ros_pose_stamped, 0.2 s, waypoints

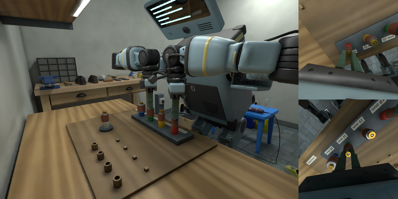R 401 -22 109, 0 0 -100, 48 88 0, 16. L 400 139 109, 0 -1 -100, -62 -79 1, 16. Base. Camera 780 526 308, -55 -80 -25, -82 57 -3
right_pose: {position: {x: 0.4006, y: -0.0217, z: 0.1094}, orientation: {x: 0.249, y: 0.968, z: 0.001, w: 0.000}}
right_gripper: {position: 0.0160}
left_pose: {position: {x: 0.3999, y: 0.1389, z: 0.1093}, orientation: {x: 0.945, y: -0.327, z: 0.000, w: 0.003}}
left_gripper: {position: 0.0160}
base: {forward: 0.0000, left: 0.0000, turn_left: 0.000}

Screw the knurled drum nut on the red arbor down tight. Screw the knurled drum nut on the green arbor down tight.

right_pose: {position: {x: 0.4006, y: -0.0224, z: 0.1094}, orientation: {x: 0.466, y: 0.885, z: 0.003, w: 0.004}}
right_gripper: {position: 0.0100}
left_pose: {position: {x: 0.3998, y: 0.1386, z: 0.1094}, orientation: {x: 0.836, y: -0.549, z: 0.002, w: -0.002}}
left_gripper: {position: 0.0100}
